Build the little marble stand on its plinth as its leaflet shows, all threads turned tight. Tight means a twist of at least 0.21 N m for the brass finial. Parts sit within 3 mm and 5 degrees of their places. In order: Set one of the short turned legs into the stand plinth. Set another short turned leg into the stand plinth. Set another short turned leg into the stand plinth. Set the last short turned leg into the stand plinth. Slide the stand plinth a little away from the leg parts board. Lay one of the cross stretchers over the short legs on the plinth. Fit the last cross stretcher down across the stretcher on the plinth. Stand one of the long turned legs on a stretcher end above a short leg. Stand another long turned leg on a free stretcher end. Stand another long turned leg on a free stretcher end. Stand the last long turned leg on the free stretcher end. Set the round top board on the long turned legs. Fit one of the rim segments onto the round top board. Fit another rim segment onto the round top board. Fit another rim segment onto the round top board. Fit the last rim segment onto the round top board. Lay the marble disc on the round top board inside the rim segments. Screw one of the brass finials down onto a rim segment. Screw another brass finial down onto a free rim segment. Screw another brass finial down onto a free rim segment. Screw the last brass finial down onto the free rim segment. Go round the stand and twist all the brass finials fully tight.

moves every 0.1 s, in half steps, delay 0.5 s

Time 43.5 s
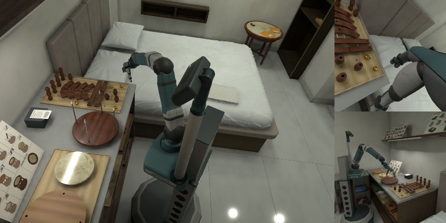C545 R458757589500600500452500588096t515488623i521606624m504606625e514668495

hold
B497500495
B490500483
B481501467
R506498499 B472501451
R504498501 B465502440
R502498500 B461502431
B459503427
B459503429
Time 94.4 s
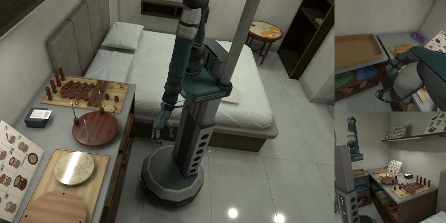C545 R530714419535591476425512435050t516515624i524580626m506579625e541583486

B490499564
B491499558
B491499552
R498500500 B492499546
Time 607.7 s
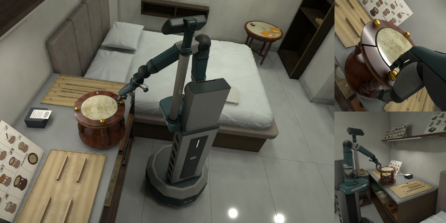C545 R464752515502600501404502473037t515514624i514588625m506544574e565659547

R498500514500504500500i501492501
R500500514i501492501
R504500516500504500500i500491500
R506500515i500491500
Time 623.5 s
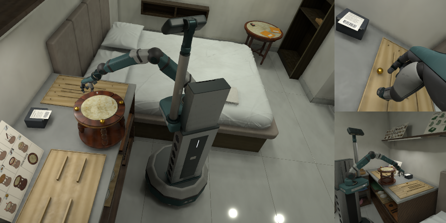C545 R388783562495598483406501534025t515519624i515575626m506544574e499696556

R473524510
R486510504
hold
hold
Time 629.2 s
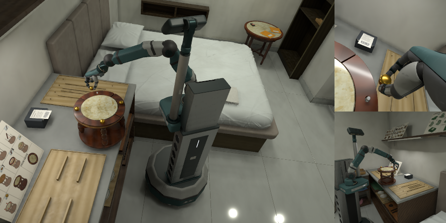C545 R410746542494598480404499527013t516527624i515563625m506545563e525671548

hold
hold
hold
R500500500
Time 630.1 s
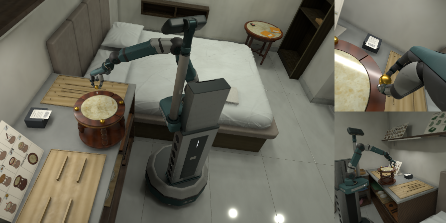C545 R416743538495598480403500525013t516527624i515563625m506545563e532667547

R502512500
R500510500
R500510500
R500510500
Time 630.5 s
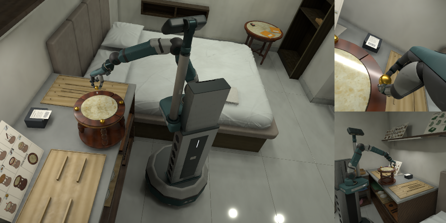C545 R416745538495598480403500525013t516527624i515563625m506545563e531668547

R500510500
R500510500
R500510500
R502510500
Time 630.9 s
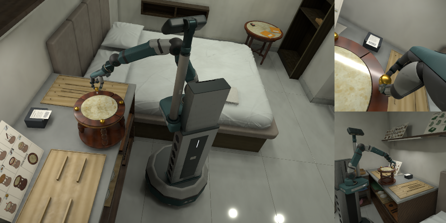C545 R416748538495598479403500525013t516527624i515563625m506545563e530668547

R502510500
R500508500
hold
R500502500
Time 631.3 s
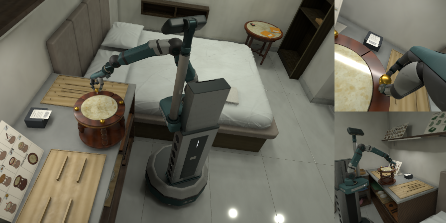C545 R415750538495598479403500525013t516527624i515563625m506545563e530668547

hold
hold
Rt501509498i501492498
Rt500502500i500498500
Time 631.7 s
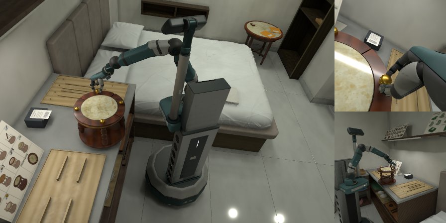C545 R416752538495598479403500525013t515527624i515563625m506545563e529669547

Rt500498500i500502500
Rt500496500i500503500
Rt500494500i500508500m500500501
Rt500491500i500511500m500498504
Rt500495500i500508500m500500506
Rm500500506
Rm500500506
Rm500499505
R500500500502498500500t500497500i500504500m500499504
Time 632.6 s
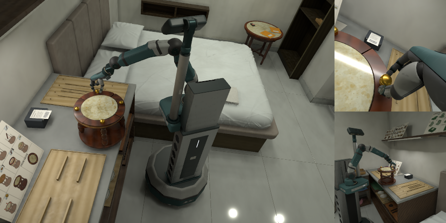C545 R416752538495598479403500525023t515520624i515571626m506545564e529669547

R500500500502496500500
R500500498504494499500t500497500
R502498498508490499500
R502498498512484500500
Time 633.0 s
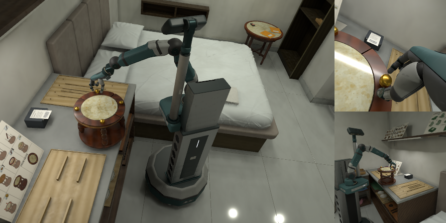C545 R416752538495598479403500525027t515518624i515575626m506544572e529669547

R500498498516480500500
R499500496518476498500
R499500496518476498500
R502500498514480498500
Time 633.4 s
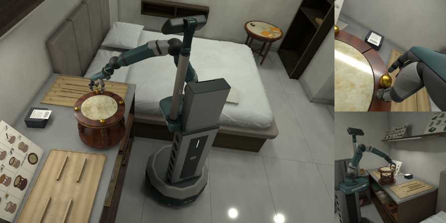C545 R416752538496598483402500520031t515515624i515579626m506543574e529669547

R506498499512484498500
R510500499508490499500
R516500500504494497500
R522500501
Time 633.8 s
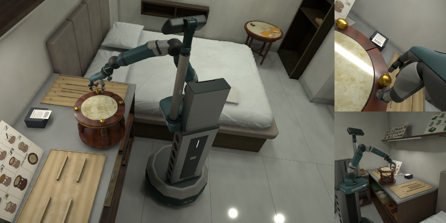C545 R416752537499600494400499504031t515515624i515579626m506543574e528669546

R522500501500500498500
R519500504
R512500511500502498500
R510500517500504498500i500494500
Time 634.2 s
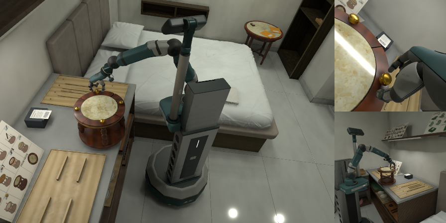C545 R418752538501600500400501495031t515515624i515579626m506543574e529669546

R513500518i500492499
R518500516500502500500i500491499
R521500509500502500500i501490499
R522500501i501491500
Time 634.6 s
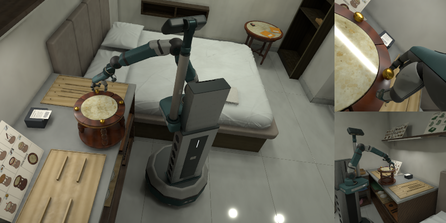C545 R421752538501600500400501496034t515515624i515585626m506543574e532667547

R521498493i502491500
R518498485500498500500
R513500480500496500500
R507500477500494500500i502499500
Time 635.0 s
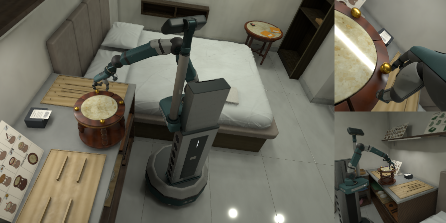C545 R424752542502600500400502498033t515514624i514582625m506543574e534666547

R501502476i501503500
R495502476500496498500i500505501
R489502481500496498500i500507501
R484502484500496500500i499509501
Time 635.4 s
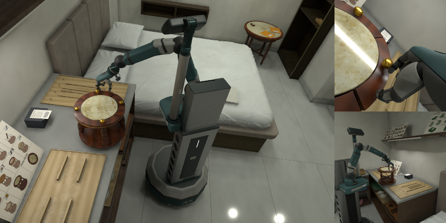C545 R427752541501600500400501498029t515514624i515573625m506543574e537665547

R479502491i499511501
R477502497i499513501
R477502507500502500500i498514501
R478502515i497515500
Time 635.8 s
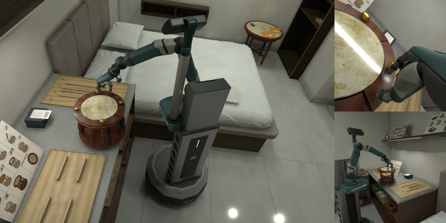C545 R427752536502600500400502495028t515514624i516571625m506543574e536665546

R483500523500504500500i497512500
R490500528500506500500
R500500528500506500500i498500500
R505500524500504500500i498497500
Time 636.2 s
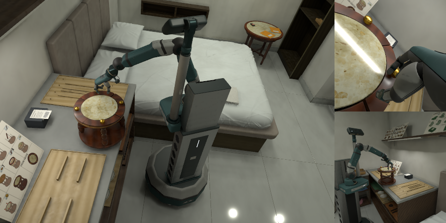C545 R424752534502600500400502493029t515514624i517574625m506543574e533667545

R511498521500504500500i500493500
R514498516i501492500
R517498508i502492500
R520500501i502493499
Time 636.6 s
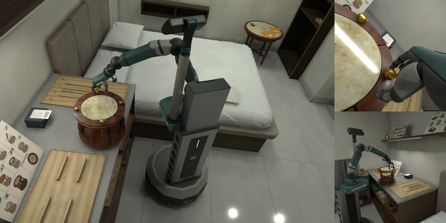C545 R421752538502600500400502496036t515514624i515588626m506543574e532667547

R520500495i502493499
R518500487500498500500i502493499
R513500480500496500500i502494500
R509500475500494500500
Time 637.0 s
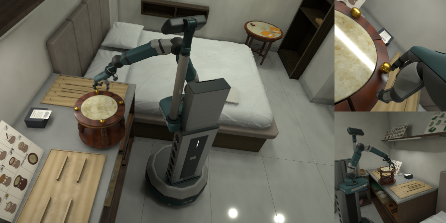C545 R423752541502600500400502498034t515514624i514584625m506543574e534666547

R502502473i501500501
R495502475500496498500i501504501
R487502480500496498500i500506501
R484502484500496500500i500508501
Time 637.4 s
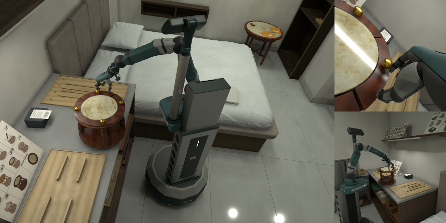C545 R427752541501600500400501498031t515514624i515577624m506543574e537665547

R480502489i499510501
R477502495i499512501
R476502505i498514501
R478502515500502500500i498516501
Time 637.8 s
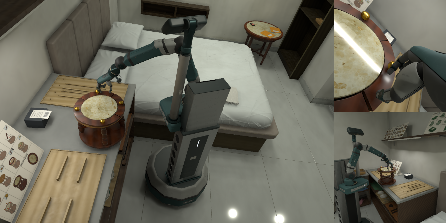C545 R427752536502600500400502495028t515514624i516571625m506543574e536665546

R483502523500504500500i497515500
R488500530500506500500
R498498529500506500500i497502500
R505500524i498498500
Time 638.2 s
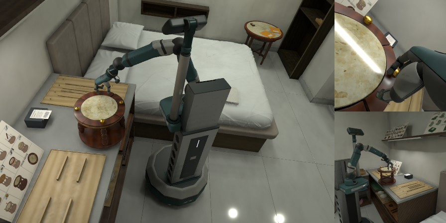C545 R424752534502600500400502493028t515514624i517571625m506543574e533667545

R511500519500504500500i500493500
R512500515i501492500
Ri502492500
R505500503i502493500
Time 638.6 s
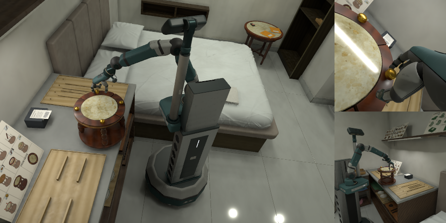C545 R421752538502600500400502495036t515515624i515589625m506543574e531667547

Ri502493500
R502500500500500500500i501493500
R504500497
R510500499i501494500
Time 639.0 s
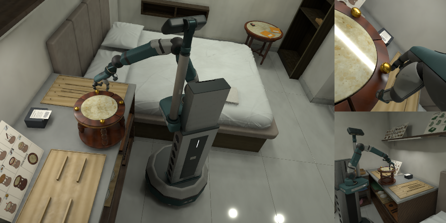C545 R423752541502600500400502498034t515514624i514584625m506543574e533667547

R518500498
R521498491
R518498485500498500500
R513500480500496500500
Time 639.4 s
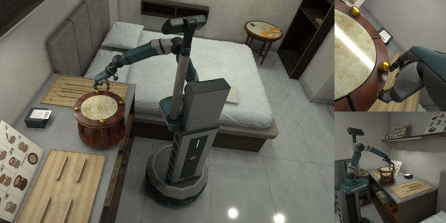C545 R423752542502600500400502498032t515514624i515580626m506543574e533666547

R509500477500494500500i501499499
R502500473i501502500
R495502475500494500500i501504500
R489502479i501506501
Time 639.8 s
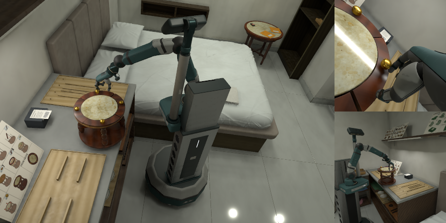C545 R427752541502600500400502498030t515514624i515576625m506543574e536665547

R484502484i500508501
R478502489500498498500i500510501
R477502495i499512501
R476502505500500500500i498515501
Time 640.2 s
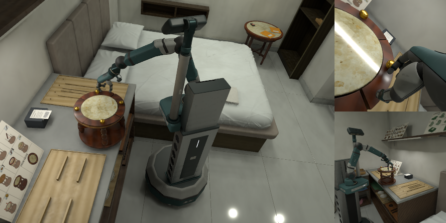C545 R428752537501600500400501495028t515514624i516572625m506543574e537665546

R478502515500502500500i498516501
R483502523500504500500i498514500
R492500527500506500500i498507499
R500498526i497501499
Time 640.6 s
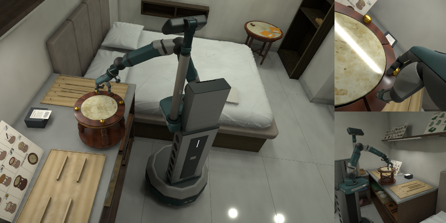C545 R425752534502600500400502493027t515514624i517570625m506543574e534666546

R505498522500504500500i497497500
R511500519500504500500i498495500
R514500516i500493500
R517500510500502500500i501493500
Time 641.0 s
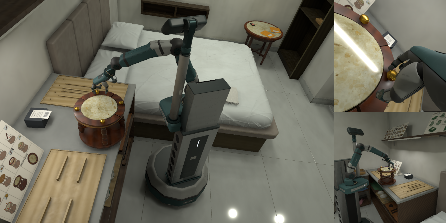C545 R421752536502600500400502494036t515515624i516588626m506543574e531667546

R521500503i502493500
R520500495500500500500i502493500
R518498487500498500500i502494500
R514500482500496500500i502495500
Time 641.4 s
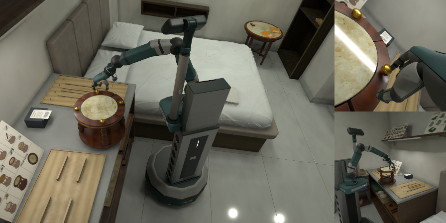C545 R423752541502600500400502498035t515514624i513585625m506543574e533667547

R507500477500494500500i502497501
R500500474
R495502475500494500500i501503501
R489502477i500506501
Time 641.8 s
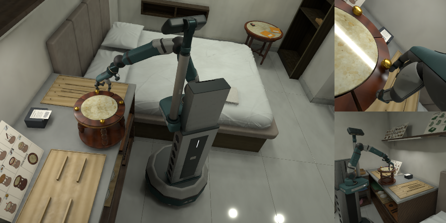C545 R427752541502600500400502498032t515514624i514579625m506543574e536665547

R483502482i500508501
R479502491i499510500
R477502497i499512500
R476502505i498515500
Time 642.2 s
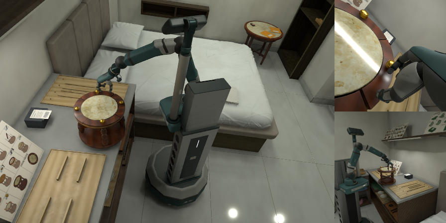C545 R428752537502600500400502495028t515514624i516572625m506543574e537665546

R478500513500502500500i497517501
R481500523500504500500i497516500
R488500532500506500500i497511499
R498500531500506500500i497503499
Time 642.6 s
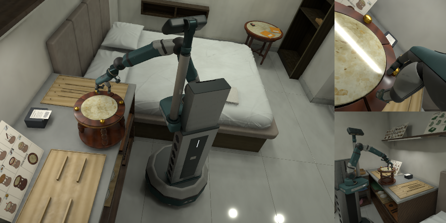C545 R425752534502600500400502494027t515514624i517569625m506543574e534666546

R505500522i498499500
R510500517500504500500i500493501
R514500514i501491501
R517498510
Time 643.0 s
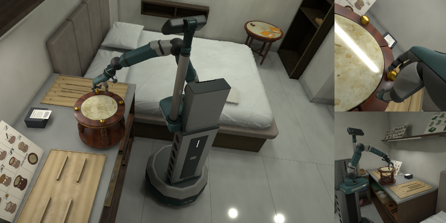C545 R421752536502600500400502495036t515514624i516587625m506543574e531667546

R521500503i502493500
R520500495i502493500
R518498487500498500500i502493499
R513500480500496500500i502493499
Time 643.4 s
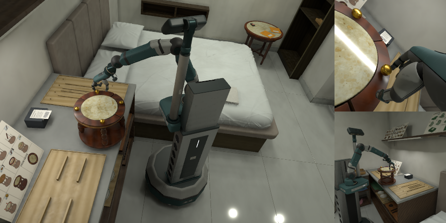C545 R422752541502600500400502498035t515514624i514586625m506543574e533667547

R509500475500494500500
R500500474500494500500
R495502475500494500500i501503501
R489502479i501505501
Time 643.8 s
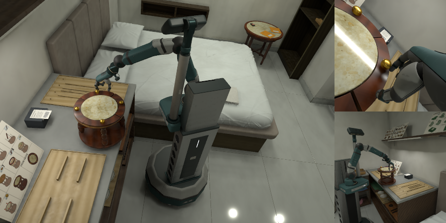C545 R426752542502600500400502498033t515514624i514581626m506543574e536665547

R484502484i500507501
R481502491500498500500i499509501
R477502497i499512501
R476500505500500500500i498515502
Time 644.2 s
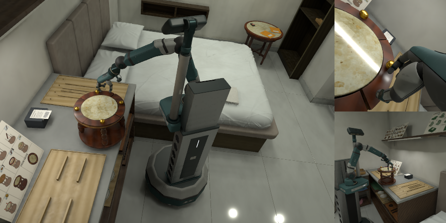C545 R427752537501600500400501495028t515514624i516572624m506543574e537665546

R478500513500502500500i497517501
R481502523500504500500i497517501
R488502530500506500500i497511499
R498500531500506500500i497502499
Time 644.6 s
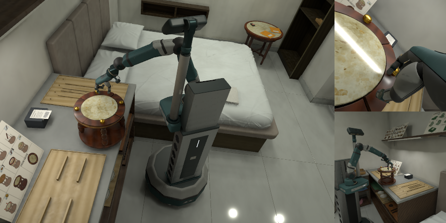C545 R425752534502600500400502493027t515514624i517570624m506543574e534666546

R505498524500506500500i498498500
R507500523500506500500i500493500
R507500523i501492500
R504498516500502500500i501493500
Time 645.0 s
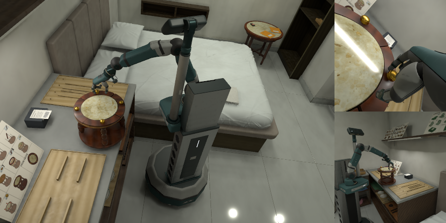C545 R421752536502600500400502494036t515514624i516587626m506543574e531667546

hold
hold
hold
R502500500
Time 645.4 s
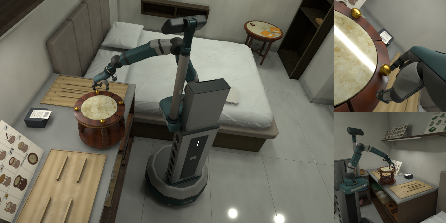C545 R422752541502600500400502498034t515514624i514584625m506543574e532667547

R506500499
R510500497
R512500496
R512500496
R512500496
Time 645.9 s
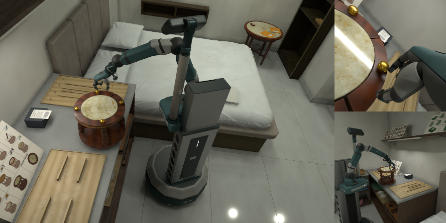C545 R422752543502600500400502499032t515514624i515579625m506543574e533667548

R511500494500498500500
R511500494i501500500
R511500492500498500500
R511500488500498500500i502499500
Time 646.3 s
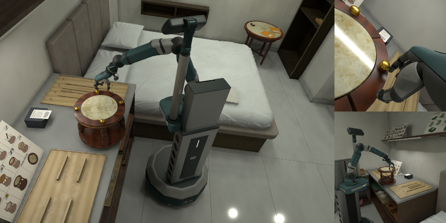C545 R424752542502600500400502499032t515514624i515580625m506543574e534666547

R508500487i502499500
R506500487500496500500
R504502483
R502502482i501502500
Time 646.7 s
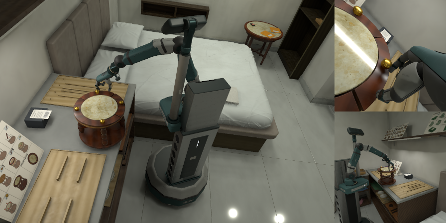C545 R426752542502600500400502498032t515514624i514580625m506543574e536665547

R500500484500496498500i501503500
R496500486i500504500
R494502487i500505501
R492502487500498500500i500506501
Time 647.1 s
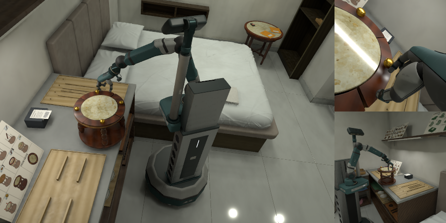C545 R428752540501600500400501497031t515514624i515577625m506543574e538665547

R490502489i500507501
R488502489500498500500i499509500
R487502492500498500500i499510500
R485500494i499511500
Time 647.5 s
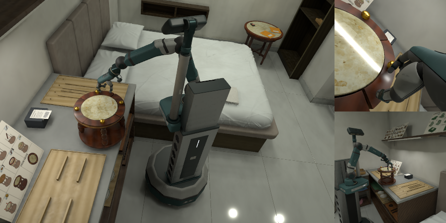C545 R428752537502600500400502495030t515514624i516575625m506543574e537665546

R484500498i498513500
R484500500i498513500
R485500506i497511500
R485500508
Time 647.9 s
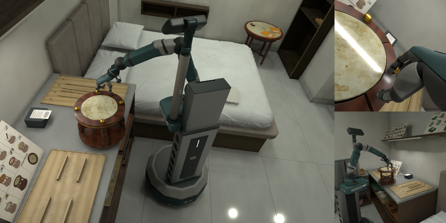C545 R427752535502600500400502494029t515514624i516574625m506543574e536665546

R487500510i497504500
R489500512500502500500i498500500
R492500513i499497500
R493500511500502500500i499495500
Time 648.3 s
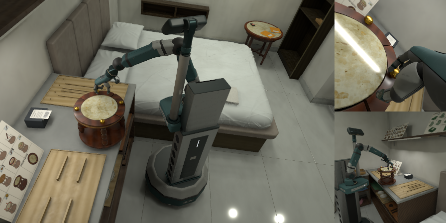C545 R424752533502600500400502493033t515514624i516582626m506543574e534666545

R496500513500504500500i500493500
R498498512i500493500
R500498514i501492500
R502500516500502500500i501491499
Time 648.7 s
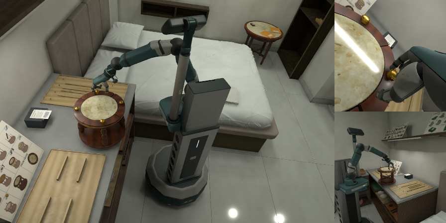C545 R422752535502600500400502494036t515514624i514588626m506543574e532667546

R504500516500504500500i501491499
R506500513i501490499
R508498513500502500500
R512498511500502500500i501490500
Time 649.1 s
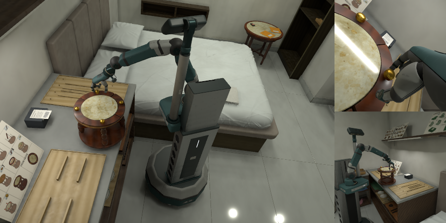C545 R421752537502600500400502495035t515514624i514585625m506543574e531668546

R513500508i501490500
R515500506
R515498504500500500500
R514498500
